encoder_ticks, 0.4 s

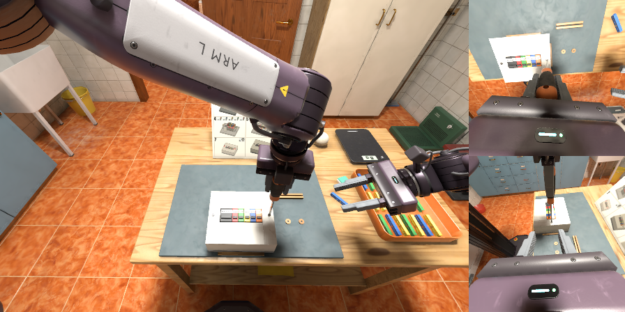R joints 121 95 -126 112 -60 51 -149, 380 -263 233, 1 86 -51, 100 -1 1, 46. L joints 140 -11 -125 97 -37 43 15, 400 -104 241, 0 -1 -100, -17 -99 1, 33. Torso joints 750. Base. Camera 132 -3 650, 67 1 -74, 1 -100 0
3429,3127,615,3327,1363,2624,349,46,3642,1918,629,3150,1630,2540,2215,33,750,0,0,2048

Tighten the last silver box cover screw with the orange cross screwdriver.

3429,3126,615,3326,1364,2624,349,46,3641,1913,621,3149,1639,2538,1641,0,750,0,0,2048
